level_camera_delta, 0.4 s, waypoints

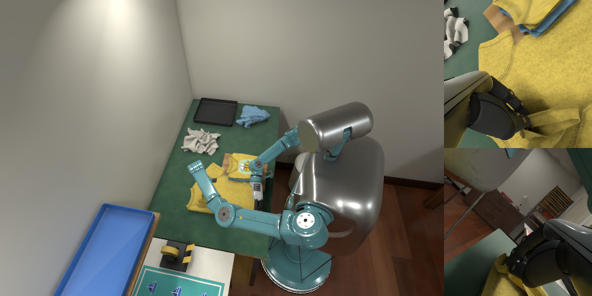R 118 1165 518, -5 87 -50, -8 -50 -86, 0, tips 15 48 121, 23 53 124, 4 55 124. L -150 1154 619, -7 89 -46, -12 -46 -88, 0, tips 17 -44 123, 22 -56 126, 4 -46 122. Base. Camera 1195, -4 78 62, 100 5 0

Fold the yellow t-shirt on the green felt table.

R500501501500501500500t504524486i496481490m501490496 L500503502499501500500t503470484i496526487m501505497
